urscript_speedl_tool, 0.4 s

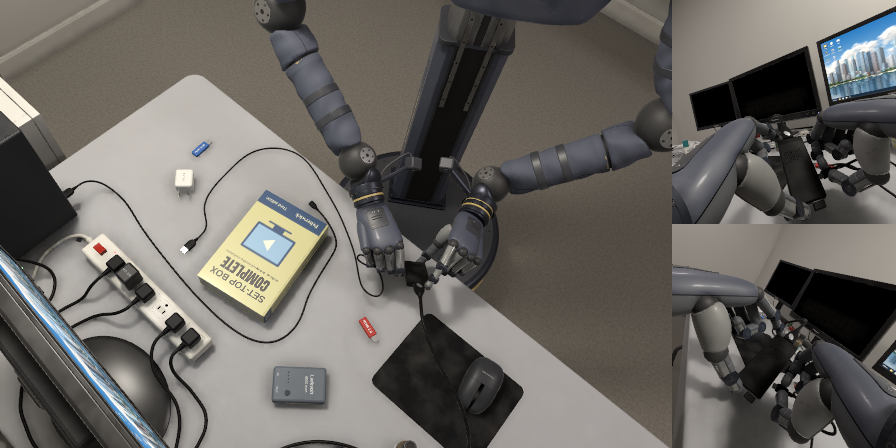R 182 981 432, 25 84 -47, 16 -52 -84, 0, tips 18 34 107, 19 55 108, 7 44 67, -10 42 59, -21 41 54. L 235 957 423, -60 61 -52, 4 67 74, 61, tips 15 5 124, 15 -97 125, 7 -45 63, -10 -43 56, -22 -42 51. Base. Camera 1028, 6 88 48, 100 -7 0

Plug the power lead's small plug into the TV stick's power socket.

speedl(in_tool([0.003, 0.002, 0.004, 0.01, 0.00, -0.02]), a=5) # right
rq_move(254) # right
set_thumb([0.000, 0.000, 0.000]) # right
set_index([0.000, 0.000, 0.000]) # right
set_middle([0.000, 0.000, 0.000]) # right
set_ring([0.000, 0.000, 0.000]) # right
set_little([0.000, 0.000, 0.000]) # right
speedl(in_tool([0.000, 0.000, 0.000, 0.00, 0.00, 0.00]), a=5) # left
rq_move(133) # left
set_thumb([0.000, 0.000, 0.000]) # left
set_index([0.000, 0.000, 0.000]) # left
set_middle([0.000, 0.000, 0.000]) # left
set_ring([0.000, 0.000, 0.000]) # left
set_little([0.000, 0.000, 0.000]) # left
set_base([0.000, 0.000, 0.000])
